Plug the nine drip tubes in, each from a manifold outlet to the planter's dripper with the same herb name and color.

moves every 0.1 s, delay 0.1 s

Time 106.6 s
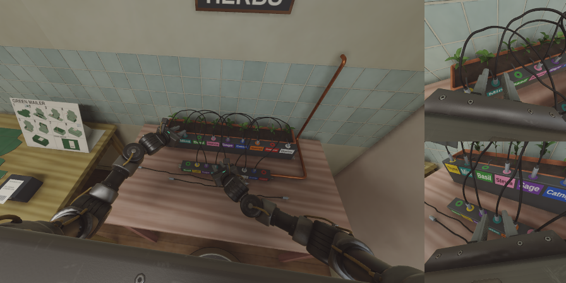C551 R506676355469553579587484546030e585636268 L460656397539545580580526446030e406632283

R523465476496492478500e527484516 L492460478507497525500
R530470476495492476500 L492469475504498525500
R535475476494491475500 L491477473501499526500
R541482476493491475500 L491486471497501526500
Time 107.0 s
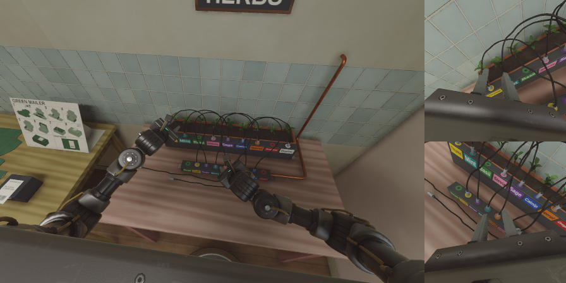C551 R516661345480566572572460557030e597629273 L456639387519546587567559454030e400631279

R546488477492492476500 L492495470494502525500
R550495478491492477500 L493506469491504524500
R552501480491492478500 L492514470488505523500
R553506482490492478500 L492521472486506522500
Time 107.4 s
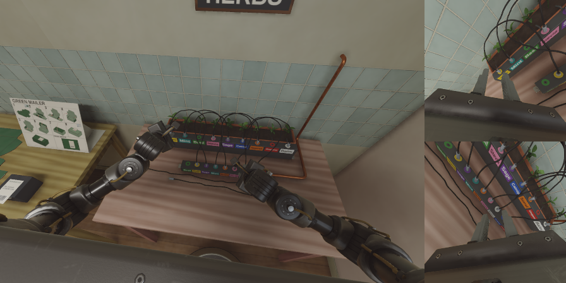C551 R535655335496578563546446570030e602632264 L453636373503557582539575447030e391624284

R553510485490493479500 L493525473484507521500
R551514486489494481500 L496530474483509520500
R551516487489494482500 L496532475482509519500
R547518489488494483500 L496533476482509518500
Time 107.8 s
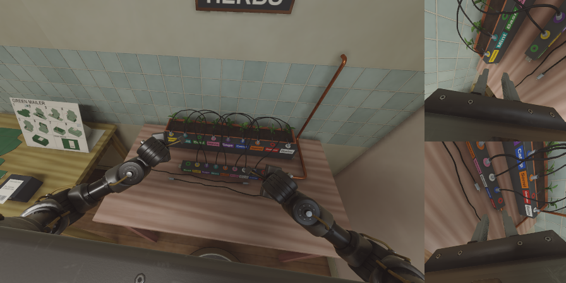C551 R558658327515585551520447582030e608633253 L450646361490573568509568427030e392625284

R544519491487495484500 L496535478482510517500
R540520492486495485500 L496536481481510516500
R537519493485495486500 L497535482480509515500
R530518494484495487500 L498530486482508513500
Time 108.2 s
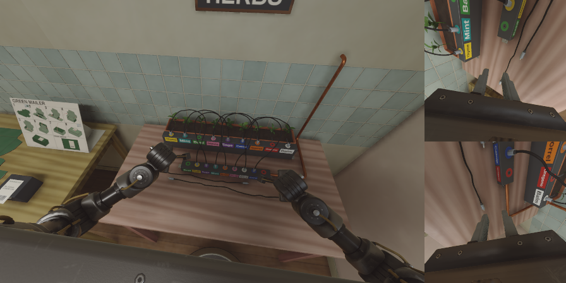C551 R577666323531588537501461592030e612632248 L448661351479585547483544412030e400631279

R522516496485496489500 L499525489484506511500
R515512498486497492500 L499520492486504509500
R509508499488498494500 L499514496489503507500
R504505500492499496500 L499508498492502505500
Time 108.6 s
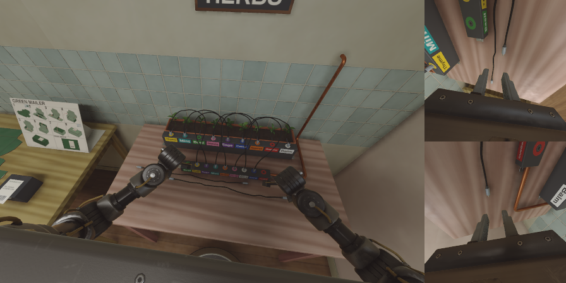C551 R587673322544588519490483598030e609633249 L447673346467590528468517407030e409635279

R501503500495499497500 L499504499495500503500
R500502500497499499500 L500501499497500502500
L500500500
hold
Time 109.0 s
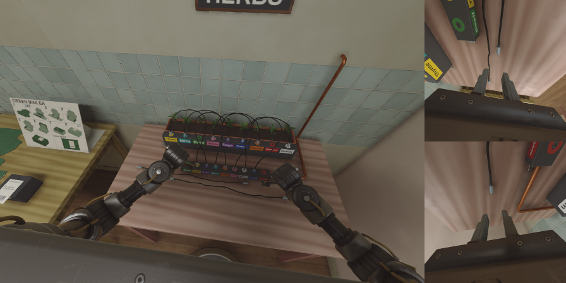C551 R589675322548587512488493599030e607634252 L447675346462590520466507406030e413635281

hold
hold
R500503499e503502502 L500504500e498502502
R500511499e503509502 L500511499e498510502
R500519500e501518501 L500519500e499518500
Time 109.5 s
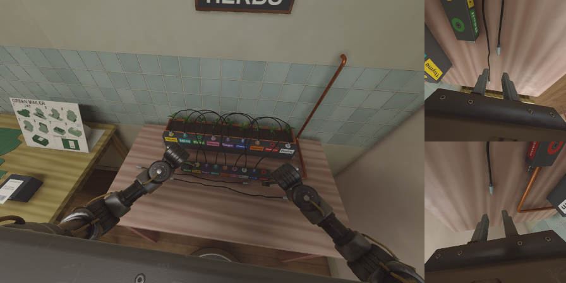C551 R588675322547587512488493599030e607634252 L447675346462590520466507406030e413635281

R500524501e499522500 L500524500e500522499
R500526501e499522500 L500526500e500522499
R500524500e499521500 L500524500e500521499
R500520499e500521500 L500520500e500521499
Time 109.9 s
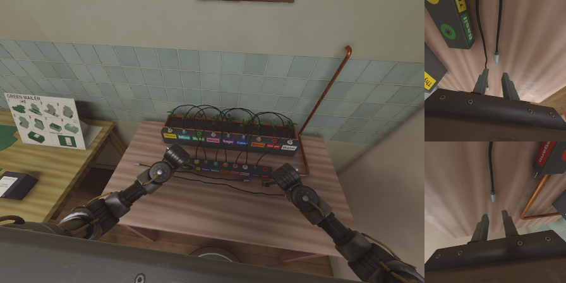C551 R589676322547587512488493599030e607634252 L447677346462590520466507406030e412635281

R500515499e500520501 L500515500e499520501
Re500514502 Le499514501
L500501500
hold
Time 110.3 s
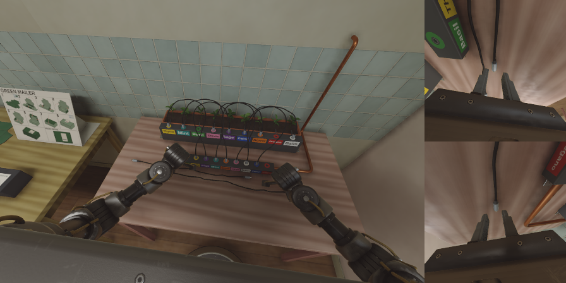C551 R588675321547587512488493599030e607633252 L447675346462590520466507406030e412635281

hold
hold
R499504503497498500500 L500503502498502503500
R499507505494497500500 L500506504497504506500
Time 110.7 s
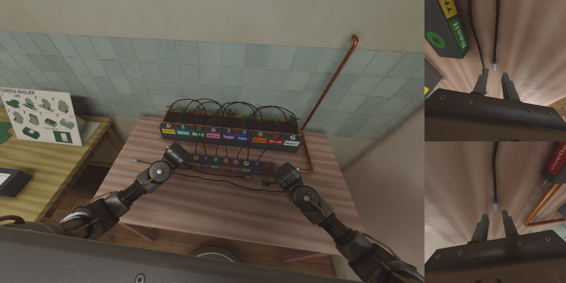C551 R589675322547587512488493599030e608633252 L447675346462590520466507406030e412635281

R500508505494497500500 L500507505497504505500
R500508502497498500500 L500508503498503503500
R500509500499499501500 L500509500
R500510499 L501509499
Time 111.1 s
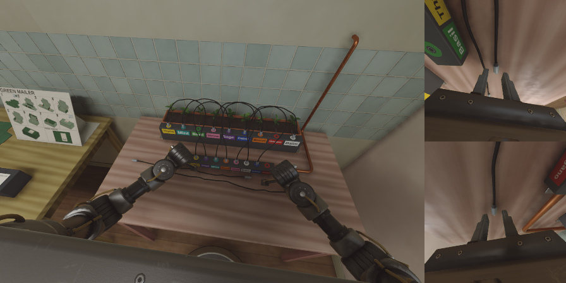C551 R588678323547588507484500599030e604635253 L447678347457588519461500408030e414634284

R500509500500500500500 L501509499
R500508500 L500508500
R500506501 L500506501
R500503500 L500503500
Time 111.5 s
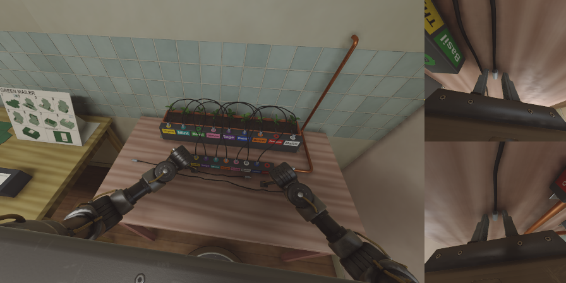C551 R588682323546588507484500599030e603635253 L447682347457588519461500408030e415635283

hold
R500502500
R500502500500500500471
hold
hold
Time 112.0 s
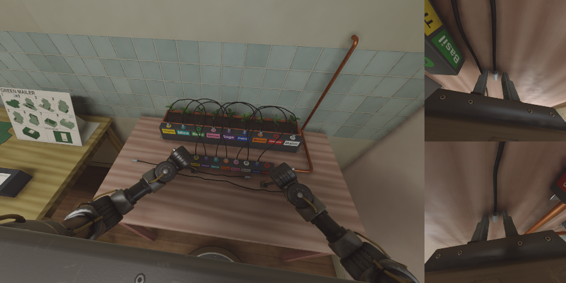C551 R588682323547588508484500599030e603635253 L447682348457588519461500408029e415635284

hold
hold
hold
L500502500500500500471
hold
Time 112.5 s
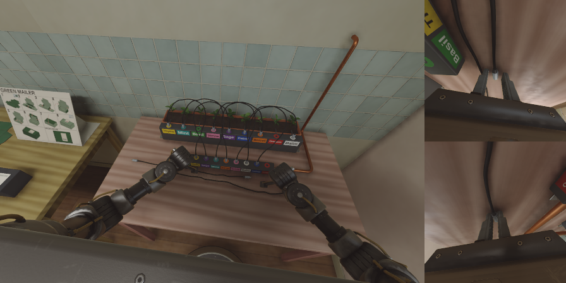C551 R588682324547588508484500599012e603635253 L447682348457588519461500408029e415635284

hold
hold
hold
hold
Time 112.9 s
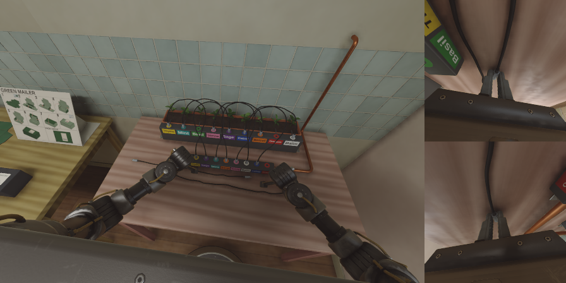C551 R588682324547588508484500599012e603635253 L447682347457588519461500408012e415635284

R500495499502501502500 L501495500503497496500
R499487498505502504500 L501487498505495492500
R498477497509504506500 L501477495508492488500
R497469497512506507500 L503469493510490485500
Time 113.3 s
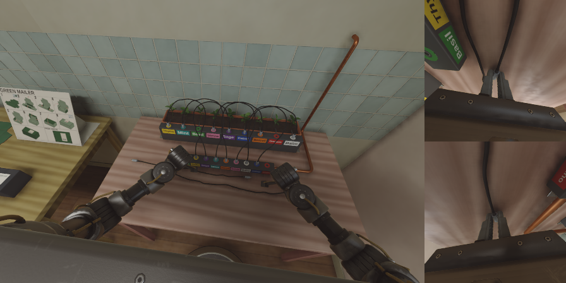C551 R588680323544589510485496599012e604635250 L448680346461590520464506407012e413635281

R497464498514507508500 L506464492511488482500
R497461500515508509500 L508462493511487479500e495505482
R497462502516508510500 L511462494511486478500e499505483
R497462504516508510500 L513462494510486478500
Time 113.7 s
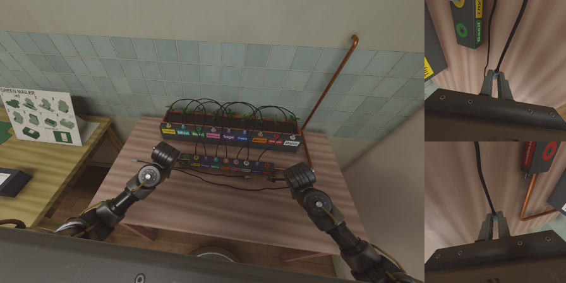C551 R587665322534591525497475597012e608635246 L450665344482594530485528405012e410637274

R497461505516509509500e509495498 L517462494510485478500
R497461506516509509500e509495501 L520463494509485477500
R497463510516509510500e506496503 L523465495508486477500
R497464513516510510500e504497505 L527467496507486476500
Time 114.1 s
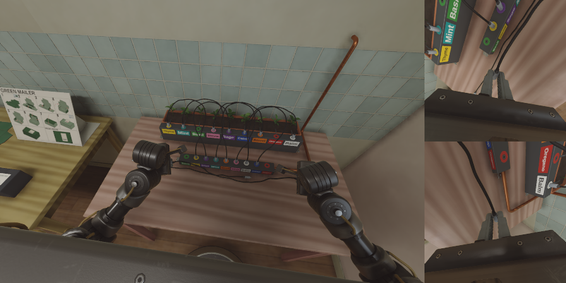C551 R585648324526587542514453587012e611633244 L457648341505590543518542411012e414640268

R497465516517510509500e504496508 L531468497506486476500
R497466518517510509500e503497510 L536470498504486476500
R497468521516510510500e502496513 L542472499503486476500
R497471525516510510500e502495516 L546475500502486476500
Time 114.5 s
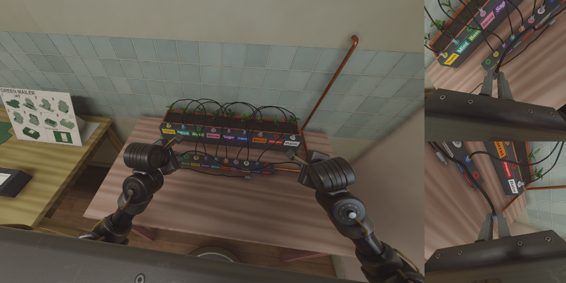C551 R584632331521578559535437570012e613632247 L470634340526580554551536422012e423642266

R497475528516510509500 L550479501500486476500
R497478530515509508500 L553483502498487477500
R498484530513508508500 L551489502497489480500
R498488529511507508500 L549493503497490483500
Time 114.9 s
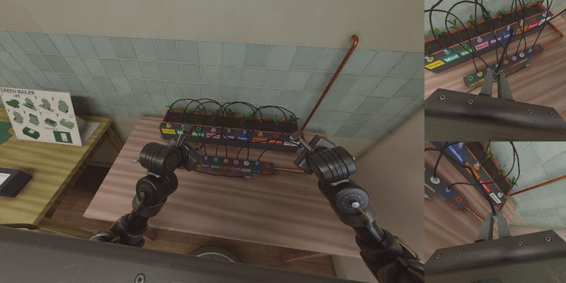C551 R583621342521565573553429547012e614629255 L491625340539568562575515436012e435643267

R498492527509506507500 L546498503497492486500
R498496526508505506500 L544501504496494488500
R498498527508504506500 L547504504495494489500
R499501530508504507500 L552507505495493490500
